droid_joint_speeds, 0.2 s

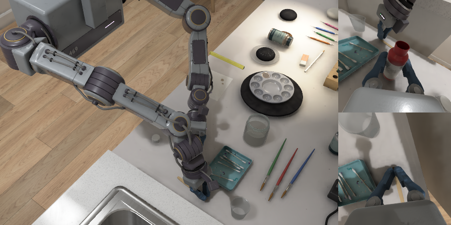R joints 90 -7 24 35 31 -27 -13, 594 -140 22, 38 -4 -93, -11 -99 0, 0. L joints 68 19 61 71 -27 -6 80, 488 -47 45, 46 -86 -21, -88 -47 0, 28. Torso joints 497. Base. Camera 841 -645 1025, -38 53 -76, 81 59 0

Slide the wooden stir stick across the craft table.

[0.20, 0.11, 0.16, 0.46, 0.06, 0.27, 0.03, 1.00, 0.00, 0.00, 0.00, 0.00, 0.00, 0.00, 0.00, 0.99, 0.000, 0.000, 0.000, 0.00]
